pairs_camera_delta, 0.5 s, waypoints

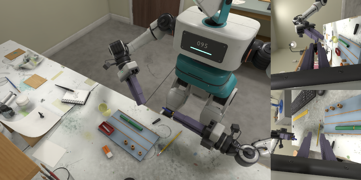R 24 51 818, 41 91 -7, -37 24 90, 26. L 162 102 736, -77 -43 47, 12 62 78, 11. Base. Camera 790, -4 -69 -72

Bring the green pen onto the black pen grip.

R: position x=-34 y=+23 z=+27 rotation rx=-21.4 ry=-49.6 rz=-7.9 grip=+5 | L: position x=+0 y=+0 z=+0 grip=-11
